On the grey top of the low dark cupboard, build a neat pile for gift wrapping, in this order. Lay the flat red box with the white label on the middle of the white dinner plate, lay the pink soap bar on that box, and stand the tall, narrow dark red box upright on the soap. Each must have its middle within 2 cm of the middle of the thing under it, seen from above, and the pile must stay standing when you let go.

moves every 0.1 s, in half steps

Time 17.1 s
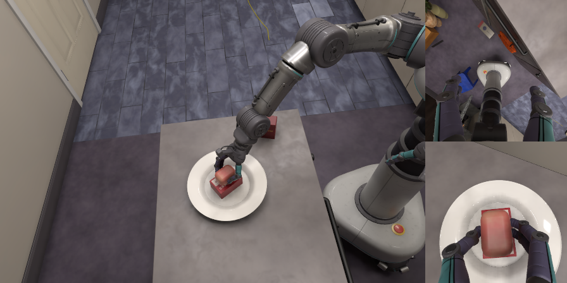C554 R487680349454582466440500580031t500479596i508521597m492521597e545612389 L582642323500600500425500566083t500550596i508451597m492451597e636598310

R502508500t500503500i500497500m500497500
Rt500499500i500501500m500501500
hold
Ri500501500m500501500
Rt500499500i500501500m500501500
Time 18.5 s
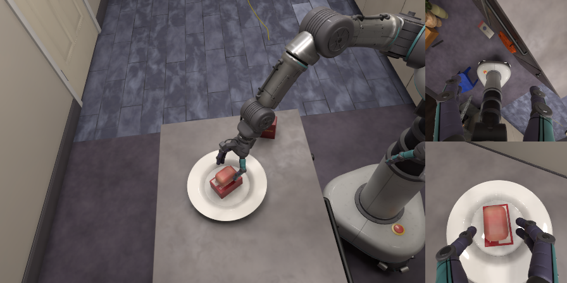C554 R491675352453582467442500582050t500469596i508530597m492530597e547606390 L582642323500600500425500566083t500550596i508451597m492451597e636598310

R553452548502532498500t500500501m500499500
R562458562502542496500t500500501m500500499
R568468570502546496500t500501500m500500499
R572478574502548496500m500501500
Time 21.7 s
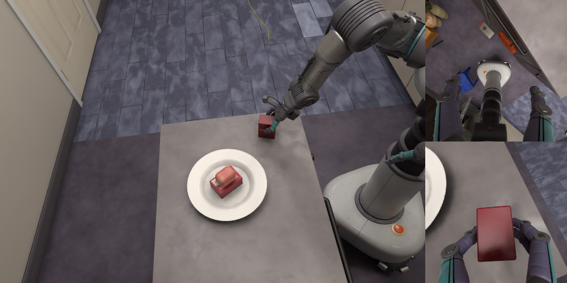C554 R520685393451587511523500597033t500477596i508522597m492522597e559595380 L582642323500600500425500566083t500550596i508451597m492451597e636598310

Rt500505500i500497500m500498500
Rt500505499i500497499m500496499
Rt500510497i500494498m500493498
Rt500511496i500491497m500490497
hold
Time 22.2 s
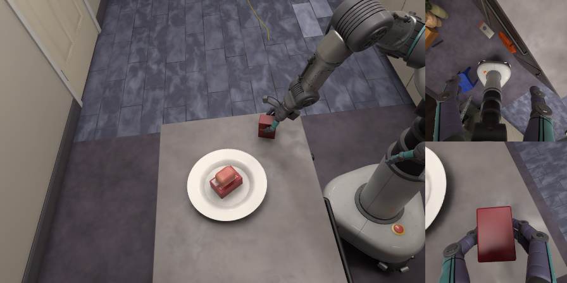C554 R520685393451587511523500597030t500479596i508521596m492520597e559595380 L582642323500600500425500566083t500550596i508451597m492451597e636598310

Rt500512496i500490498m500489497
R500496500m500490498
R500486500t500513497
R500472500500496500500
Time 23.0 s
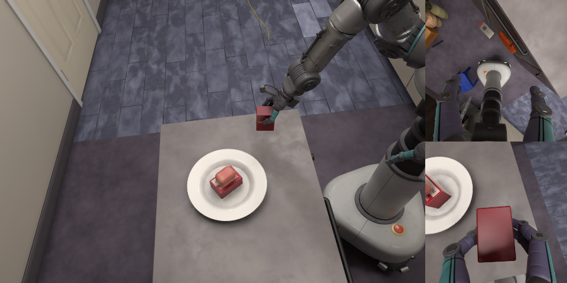C554 R516668388450587502505500600030t500479596i508520597m492520597e566585387 L582642323500600500425500566083t500550596i508451597m492451597e636598310

R454430441500460500500
R446444430500458500500
R440458422500458500500
R437468418500458500500
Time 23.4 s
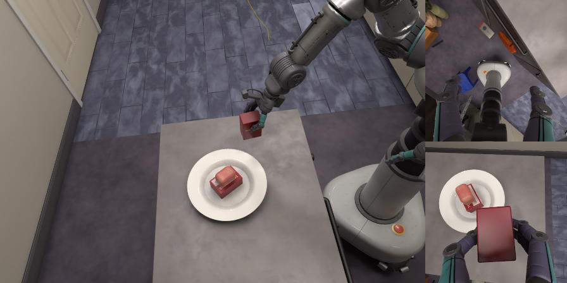C554 R506658375452587489478500598030t500479596i508520597m492520597e566583392 L582642323500600500425500566083t500550596i508451597m492451597e636598310

R437478416500458500500
R437486416500458500500
R438498420500460502500
R444508428498464502500
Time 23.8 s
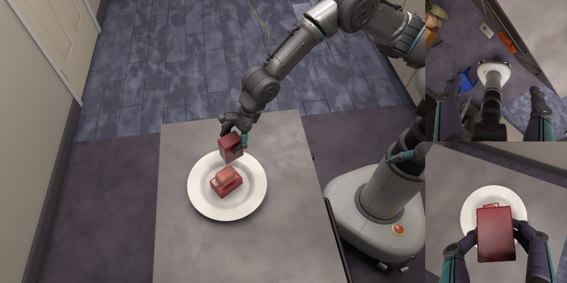C554 R492656355458587474446500584030t500479596i508520597m492520597e555593391 L582642323500600500425500566083t500550596i508451597m492451597e636598310

R462518451498474500500
R479522475498486500500
R492516492500494502500
R498504498500498502500
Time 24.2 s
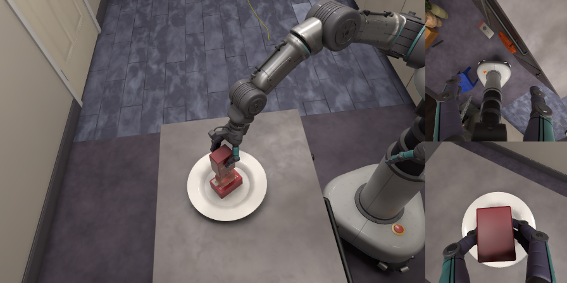C554 R488660350461587469438500579030t500479596i508520597m492520597e549602390 L582642323500600500425500566083t500550596i508451597m492451597e636598310

hold
hold
R502510500
R502520502
R502520502
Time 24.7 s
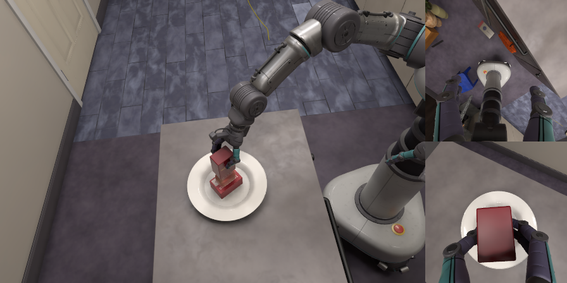C554 R488662350461587469438500579030t500479596i508520597m492520597e549603389 L582642323500600500425500566083t500550596i508451597m492451597e636598310

R500516500
R500514500
R500512500t500509498i500493499m500492499
Rt500503500i500498500m500497500
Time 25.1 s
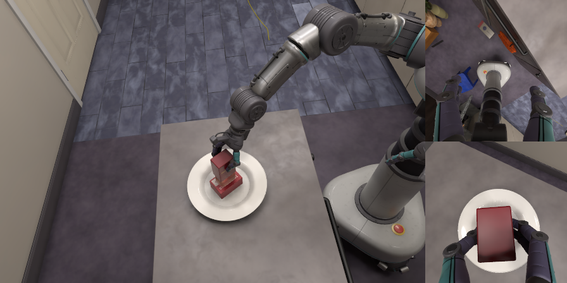C554 R488665350461587469438500579030t500479596i508521597m492521597e548605389 L582642323500600500425500566083t500550596i508451597m492451597e636598310

R500502500t500499500i500501500m500501500
hold
Ri500501500m500501500
Rt500499500i500501500m500501500
Rt500497500i500503500m500503500
Rt500493500i500506500m500506500
Rt500495500i500505500
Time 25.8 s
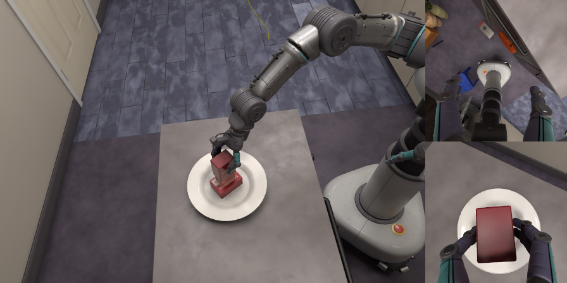C554 R488666350461587469438500579039t500474596i508525597m492525597e548605389 L582642323500600500425500566083t500550596i508451597m492451597e636598310

hold
R502498502
R504494504t500496500i500504500m500504500
R508488506t500495500i500505500m500505500
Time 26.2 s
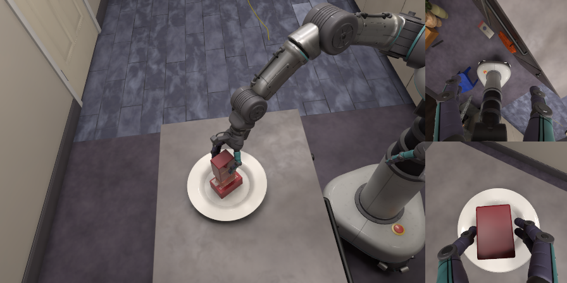C554 R488665350461587469438500579048t500470596i508529597m492530597e548604389 L582642323500600500425500566083t500550596i508451597m492451597e636598310

R512482508
R516476510
R521462517
R531448523
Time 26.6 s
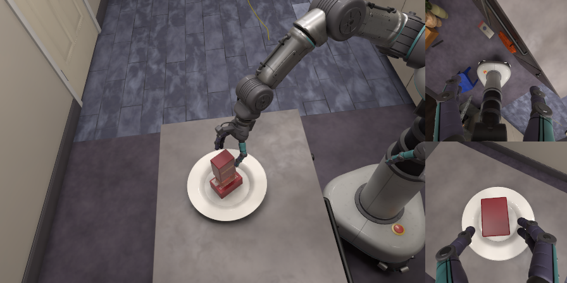C554 R492658353461587469438500579054t500467596i508532597m492533597e551598392 L582642323500600500425500566083t500550596i508451597m492451597e636598310

R537438527e531442535
R537438529
R529452523
R520466515
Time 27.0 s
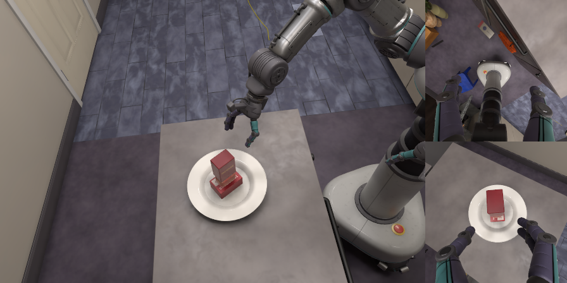C554 R498648358460586469438500579054t500467596i508532597m492533597e558587399 L582642323500600500425500566083t500550596i508451597m492451597e636598310

R510482508
hold
hold
hold
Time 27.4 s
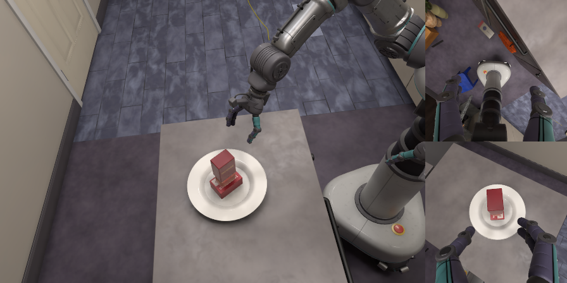C554 R500646359461587469438500579054t500467596i508532597m492533597e559585400 L582642323500600500425500566083t500550596i508451597m492451597e636598310

hold
hold
hold
hold
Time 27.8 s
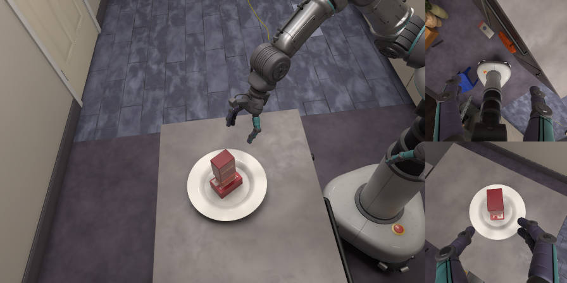C554 R500646359461587469438500579054t500467596i508532597m492533597e559585400 L582642323500600500425500566083t500550596i508451597m492451597e636598310

hold
hold
hold
hold
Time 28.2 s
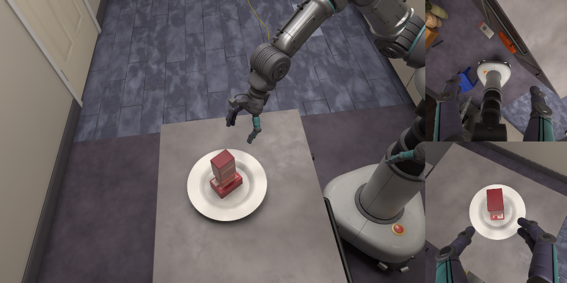C554 R500646359461587469438500579054t500467596i508532597m492533597e559585400 L582642323500600500425500566083t500550596i508451597m492451597e636598310

done
